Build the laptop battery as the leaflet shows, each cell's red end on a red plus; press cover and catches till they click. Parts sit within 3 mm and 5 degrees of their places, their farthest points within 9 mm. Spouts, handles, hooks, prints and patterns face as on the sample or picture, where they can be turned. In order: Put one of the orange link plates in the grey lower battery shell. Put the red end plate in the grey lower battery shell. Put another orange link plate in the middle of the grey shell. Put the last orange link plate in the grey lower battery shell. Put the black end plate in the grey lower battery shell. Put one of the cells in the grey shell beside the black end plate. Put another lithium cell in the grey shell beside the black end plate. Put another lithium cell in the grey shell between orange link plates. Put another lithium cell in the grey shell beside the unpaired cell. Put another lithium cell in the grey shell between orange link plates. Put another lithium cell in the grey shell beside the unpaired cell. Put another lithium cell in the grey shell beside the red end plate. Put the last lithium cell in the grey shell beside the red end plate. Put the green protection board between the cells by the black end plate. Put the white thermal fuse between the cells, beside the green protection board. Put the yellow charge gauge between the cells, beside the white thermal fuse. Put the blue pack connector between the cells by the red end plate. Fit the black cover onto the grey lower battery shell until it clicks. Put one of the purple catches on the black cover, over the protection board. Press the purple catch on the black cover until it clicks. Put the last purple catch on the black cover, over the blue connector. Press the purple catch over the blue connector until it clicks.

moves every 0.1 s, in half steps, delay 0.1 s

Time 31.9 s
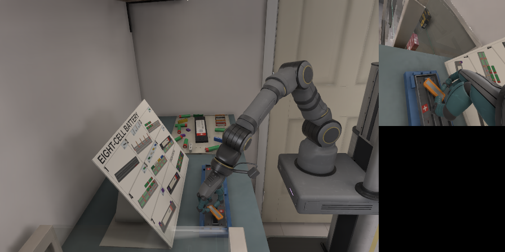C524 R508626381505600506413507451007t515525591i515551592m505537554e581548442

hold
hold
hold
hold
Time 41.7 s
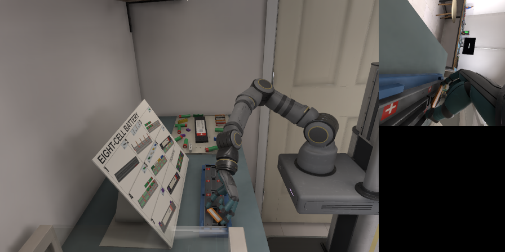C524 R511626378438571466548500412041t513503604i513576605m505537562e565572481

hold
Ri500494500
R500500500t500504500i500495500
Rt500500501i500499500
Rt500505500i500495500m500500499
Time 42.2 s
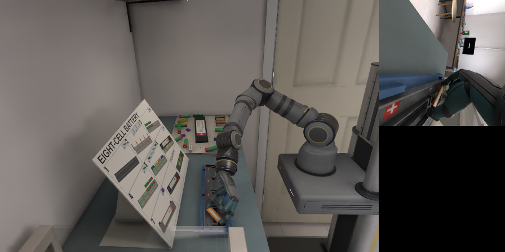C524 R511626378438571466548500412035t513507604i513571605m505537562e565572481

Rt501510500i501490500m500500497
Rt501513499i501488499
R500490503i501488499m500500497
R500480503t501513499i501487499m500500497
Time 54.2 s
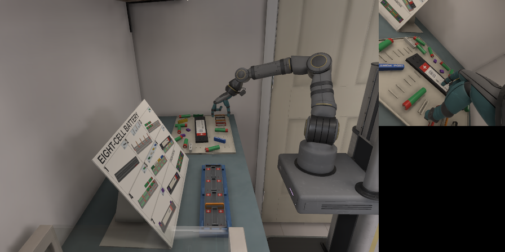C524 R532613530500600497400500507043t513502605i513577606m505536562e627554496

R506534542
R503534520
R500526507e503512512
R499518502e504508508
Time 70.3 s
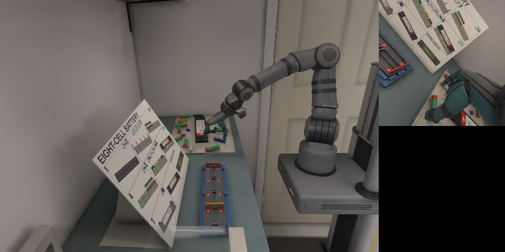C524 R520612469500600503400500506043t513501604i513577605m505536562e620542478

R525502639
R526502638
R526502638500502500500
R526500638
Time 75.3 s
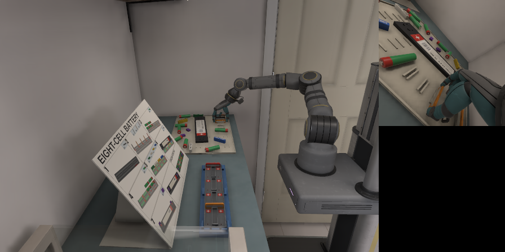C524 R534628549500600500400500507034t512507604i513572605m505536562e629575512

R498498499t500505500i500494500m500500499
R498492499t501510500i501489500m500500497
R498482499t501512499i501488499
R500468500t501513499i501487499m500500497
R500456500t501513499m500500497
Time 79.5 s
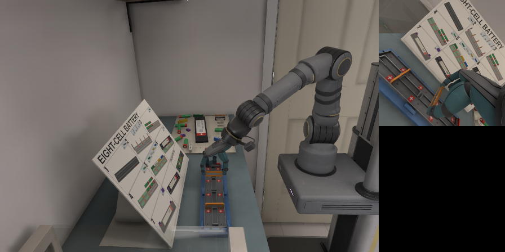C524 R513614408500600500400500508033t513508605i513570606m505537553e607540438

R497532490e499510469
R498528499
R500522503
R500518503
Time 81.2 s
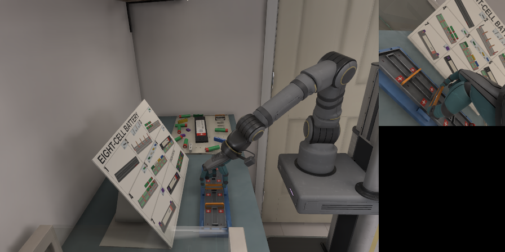C524 R512622404500600499400500507033t513508605i513570606m505537553e605542430

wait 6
R500500503499500502500
R500502503
R500504503
R499506502
R499508502
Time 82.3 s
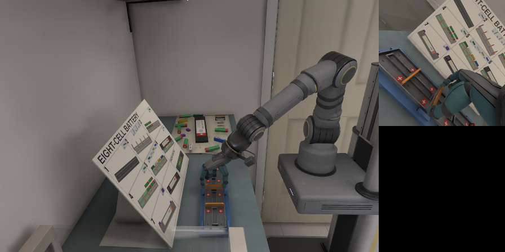C524 R512622404499600499400499507033t513508605i513570606m505537553e606542430

R499508502
R500510503
R500508503
R499506502
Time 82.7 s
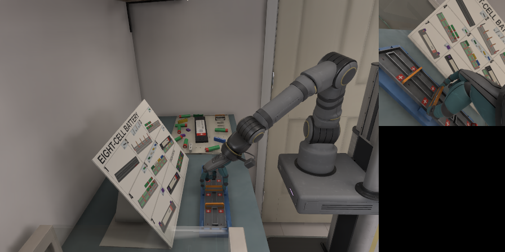C524 R512623404499600499400499507033t513508605i513570606m505537553e605543430

hold
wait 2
R500500503t500510499i501491499
R500502503t500503500i500497500
Rt500499500i500501500
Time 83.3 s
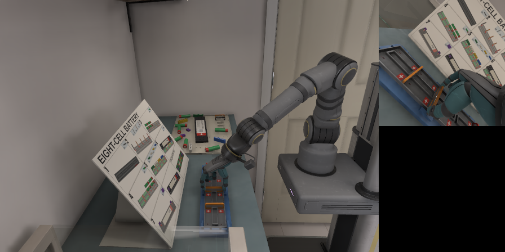C524 R512624404499600499400499507033t513508605i513570605m505537553e605543429

Rt500499500i500501500
R499500502t500498500i500502500
Rt500498500i500502500
Rt500495500i500505500m500500501
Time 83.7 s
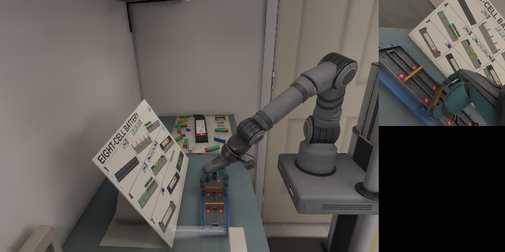C524 R512625405499600499400499507036t512506605i513572605m505537553e605543429

Rt500495500m500499505
Rm500498506
Rt500499500m500499506
Rm500500505
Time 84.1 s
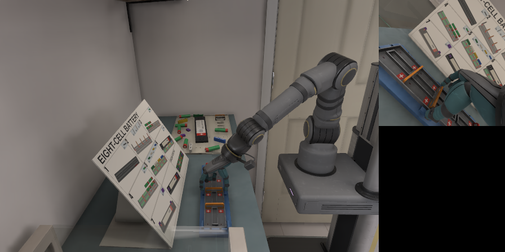C524 R512625404499600499400499507042t512502605i513577605m505536557e605543429

hold
R499490502
R499472502m500501501
R502452514
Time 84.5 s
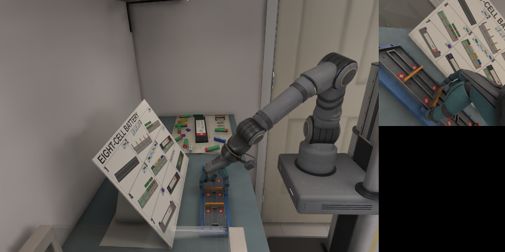C524 R512624404499600499400499507042t512502605i513577605m505536561e605543429

R505438534
R509440567
R514452601503500500500
R517472626506500499500e510480643
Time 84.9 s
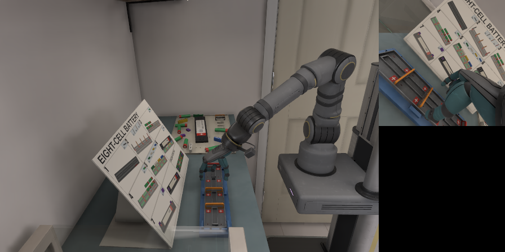C524 R513616409499600499400499507042t512502605i513577605m505537562e608540436

R520488639507500498500e508492654
R520496643507500498500
R520498643508500499500
R520500643508500499500
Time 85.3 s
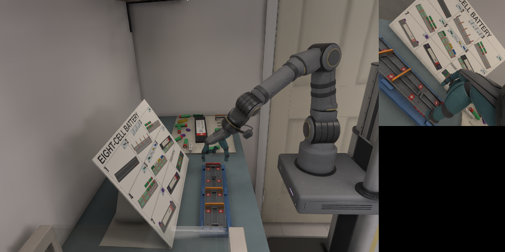C524 R516612430500600502400500507042t512502605i513577605m505537562e609538460

R521500644508500499500
R521500644508500499500
R521500644508500499500
R521500644508500499500
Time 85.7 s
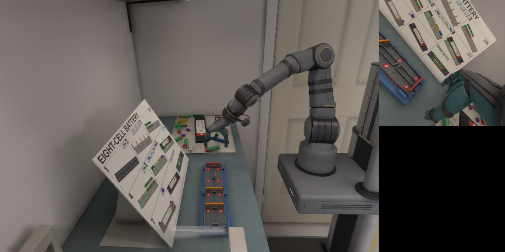C524 R519612454500600506400500507042t512502605i513577605m505537562e616542478

R520500643508500499500e550534553
R520500643508500499500e548534546
R520500643508500499500
R521500644
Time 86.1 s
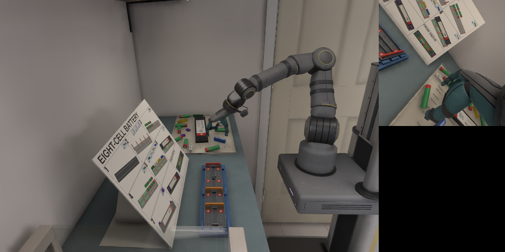C524 R523612478500599510400500507042t512502605i513577605m505537562e624548489

R522500643507500500500
R522500643508502499500
R520500643508502499500
R520500643508500499500
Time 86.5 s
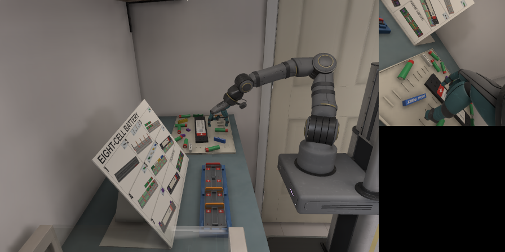C524 R526612501500599514400499507042t512502605i513577605m505537562e630554496

R520502643508500499500
R521502641508500499500e507546540
R521502641508500499500e500548540
R520500643508500499500e495548539
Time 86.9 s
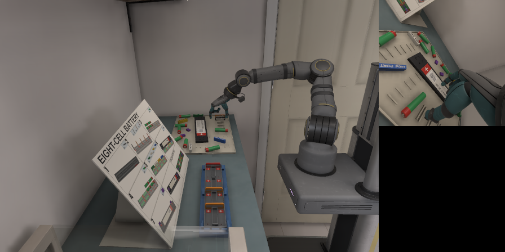C524 R530612525501598518400500507042t512502605i513577605m505537562e632561502

R521502641508500499500e488548536
R520504636e482546534
R519506627506502499500e477544530
R515512612506502499500e474540528
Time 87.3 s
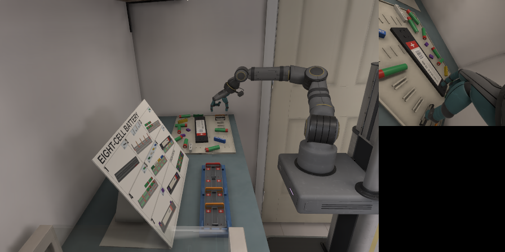C524 R533612549501598522400500507042t512502605i513577605m505537562e631570509

R514520594
R509526567
R504534541
R501532518
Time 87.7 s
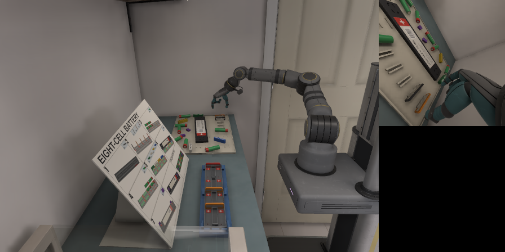C524 R536615565502597524400500507042t512502605i513577605m505537562e627576513

R500526507
R499518502
R498512499
R498508499
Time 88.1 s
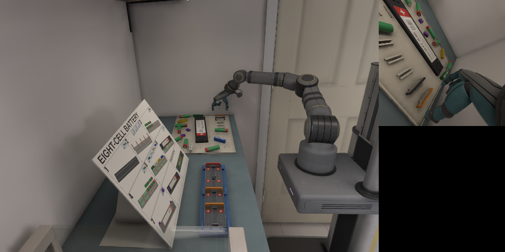C524 R536620568502597524400500507042t512502605i513577605m505537562e626578514

hold
hold
R498502499
hold
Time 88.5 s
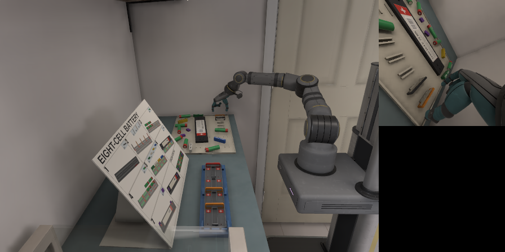C524 R536621568502597524400500507042t512502605i513577605m505537562e626579514

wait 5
R500498497
hold
hold
R498500499
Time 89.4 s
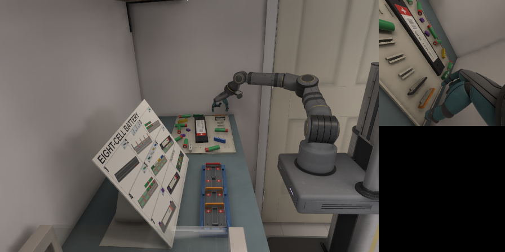C524 R536621567502597524400500507042t512502605i513577605m505537562e626578514

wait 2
R498506499
R498514499
R498522499
R498528499
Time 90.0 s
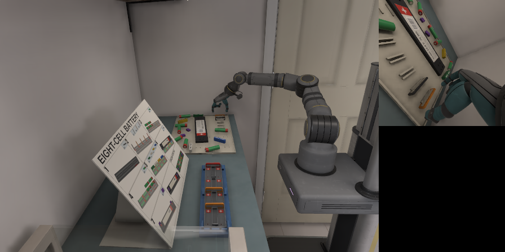C524 R536622567502597524400500507042t512502605i513577605m505537562e627579514

R498528499
R498526499
R500520500
R500514500
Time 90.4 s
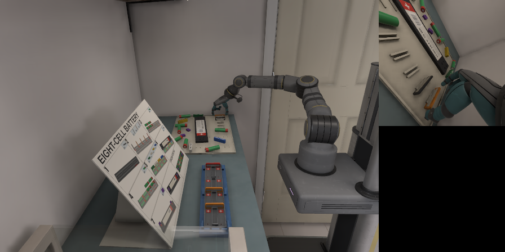C524 R536626567502597524400500507042t512502605i513577605m505537562e627580514

hold
hold
hold
hold
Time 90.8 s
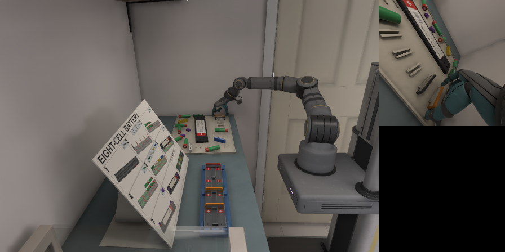C524 R536628567502597524400500507042t512502605i513577605m505537562e627580515

R498502499t500504500i500495500
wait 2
Rt500504500i500495500
Ri500495500
Rt500503500
Ri500497500
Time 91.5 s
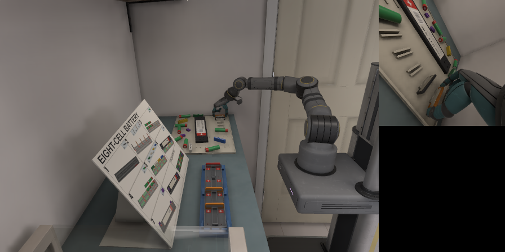C524 R536628567502597524400500507035t512506605i513570605m505537562e627580515

Rt501507500i501493500m500500498
R499492502t501512499i501488499m500500497
R499482502
R498466499t501513499i501487498m500500497e498496499
R498456499
R498454499m500500497
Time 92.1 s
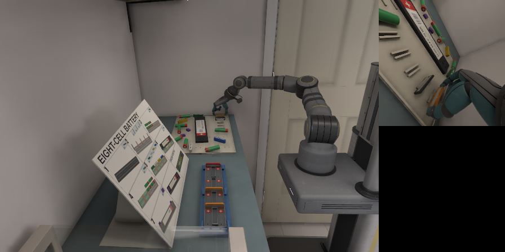C524 R536626567502597524400500507033t513507604i513569605m505537559e627580514

R498458499
R498470499
Rt500513499m500500498
hold
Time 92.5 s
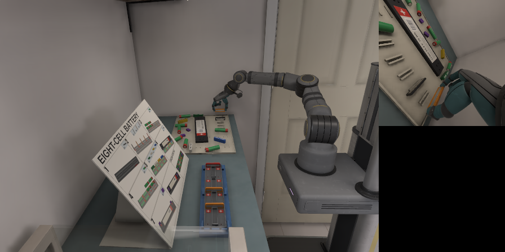C524 R536619567502597524400500507033t513507604i513569605m505537556e626578514

hold
Rm500500498
R500500500
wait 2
R500500500
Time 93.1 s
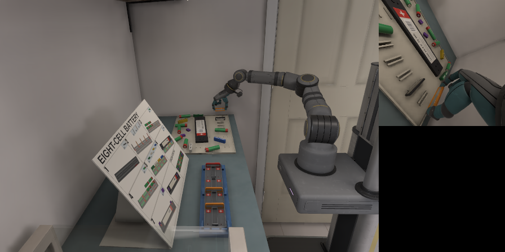C524 R536618567502597524400500507033t512507604i513569605m505537553e626578514

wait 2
R496492485
R493482467
R490472440
R487470418
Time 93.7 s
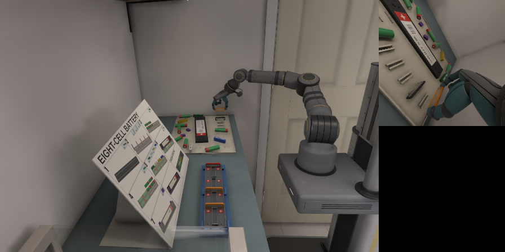C524 R536617565502597524400500507033t512507604i513569605m505537553e627577513

R483472394e523454470
R479478376e521450466
R478486363e517448460
R478492357e511446458
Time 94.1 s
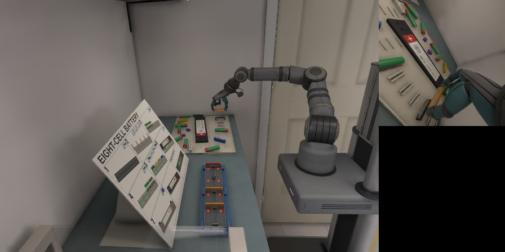C524 R533612547502597525400500508033t512507604i513569605m505537553e630569508

R477496355
R476498356
R476500356
R478502357
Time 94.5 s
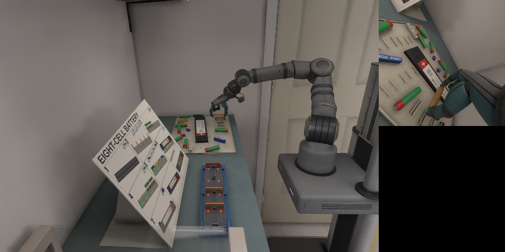C524 R529612523502597525400500508033t512507604i513569605m505537553e632560501

R478502357
R478502357497500500500t502513499i500488499m500501499
R478502357e469460451
R478500357
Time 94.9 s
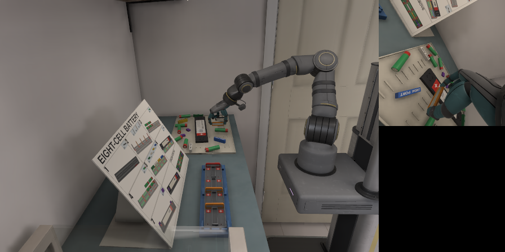C524 R525612500502597524400500508033t513507604i513569605m505538553e628550492

R478500357
R476500356
R476502356
R478500357
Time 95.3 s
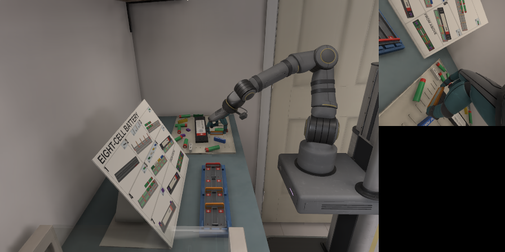C524 R522612476502597524400500508033t514508604i512569605m505538552e622544483

R478500357t499513499
R478500357
R478500357
R478500360
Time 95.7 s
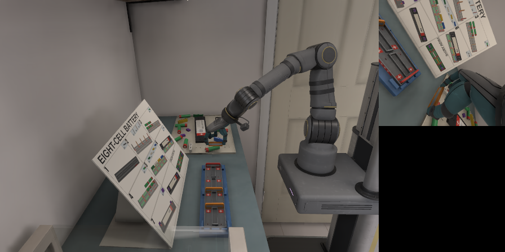C524 R518612452502597524400500508033t513508604i512569605m505538552e613539470

R479502369
R481506380
R483512397e488510383
R486520416497500500500e488516406
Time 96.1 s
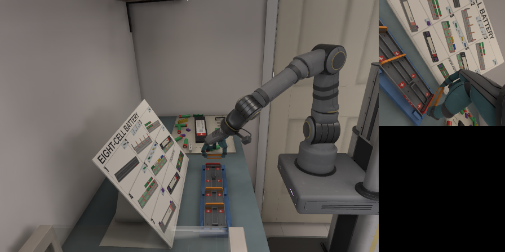C524 R515613431502597524400500508033t512508604i512569605m505538552e608538450

R490530447e488516436
R493536472e491514456
R497534490e493508472
R498528499e494506481
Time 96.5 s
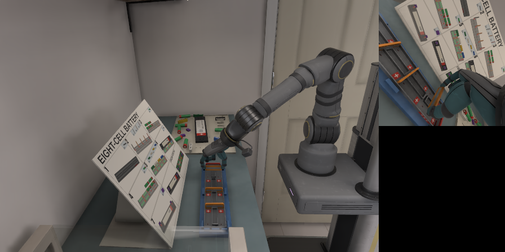C524 R513617422502597523400500508033t512508604i512569605m505538552e607540437

R499522502e495504486
R499518502e496504489
R500512503
R500508503
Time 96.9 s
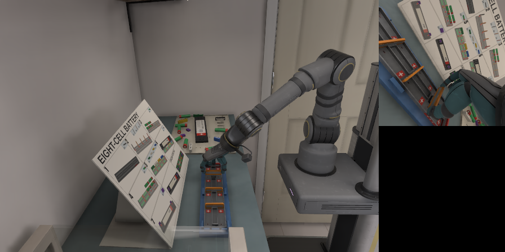C524 R513621421502597523400500508033t512508604i512569605m505538552e606541434

hold
R499500502
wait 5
R498498503
hold
hold
hold
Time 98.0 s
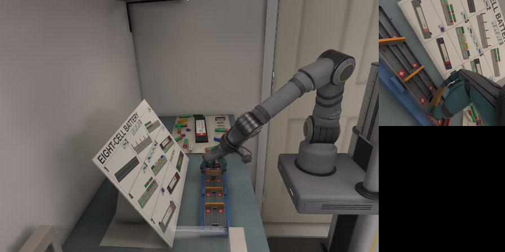C524 R513622422502597523400500508033t512508604i512569605m505538552e606541433

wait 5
R500502503t499512499i502487499
R500502503500498500500
R499506502
R499506502
R499508502
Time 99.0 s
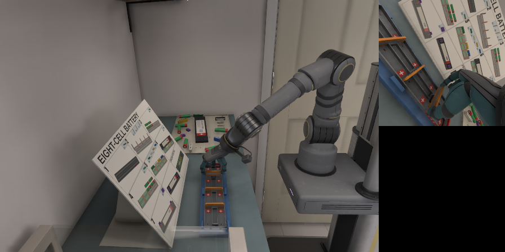C524 R513622422502597523400500507033t511508604i513569605m505538552e606541433

R500508503
R500510503t502512499
R500510500
hold
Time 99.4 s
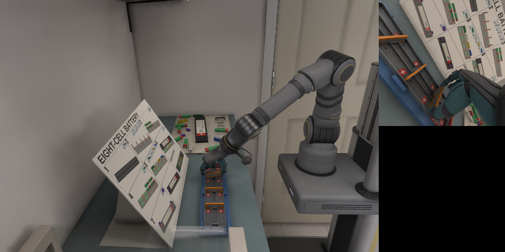C524 R513623422501597523400500507033t511508604i513569605m505538552e606542432

hold
hold
hold
R499498504
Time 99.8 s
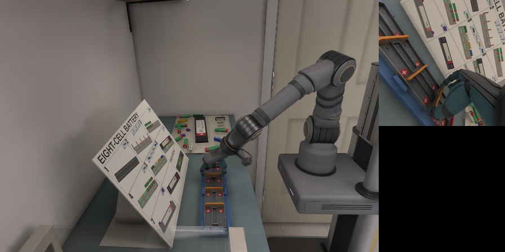C524 R513624421501597523400500507033t511508604i513569605m505538552e605542432

R499494504
R499490504
R500490503
R499490502t502513500i500487499
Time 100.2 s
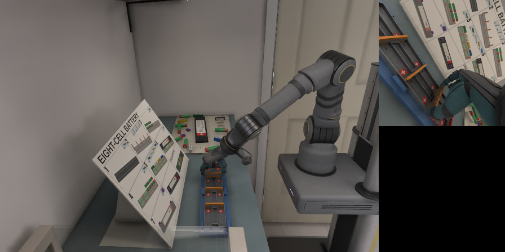C524 R513623422502597523400500507033t512508604i513569605m505538552e606542432

hold
hold
hold
hold
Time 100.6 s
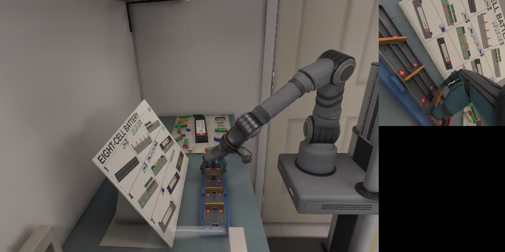C524 R513622422502597523400500507033t513508605i513569605m505538552e606541433

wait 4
R500502503496500499500
R500502503493500500500
R500506503
R500508503
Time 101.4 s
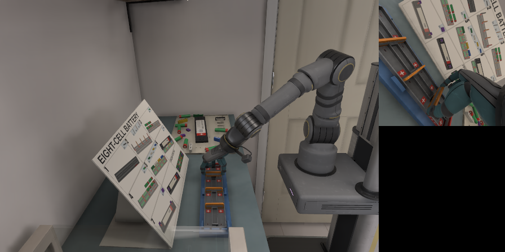C524 R513622422502598521400500507033t513508605i512569605m505538552e606541434

R499510502
R499510502
hold
hold
